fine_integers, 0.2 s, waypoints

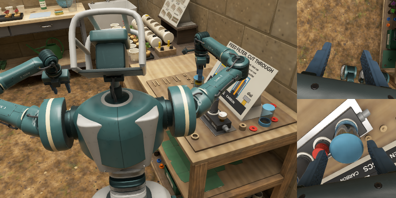R 508 -429 187, 0 0 -100, 98 -20 0, 68. L 406 272 235, 34 0 -94, 0 -100 0, 51. Base. Camera -638 -37 834, 83 -8 -55, -12 -99 -4
50839,-42895,18674,24361,19831,38,6813,40607,27158,23475,-30908,-24,-5407,5108,0,0,0

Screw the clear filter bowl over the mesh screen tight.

50794,-42804,17275,24357,19822,45,6813,40590,27176,23456,-30908,-24,-5408,5108,7,10,-1
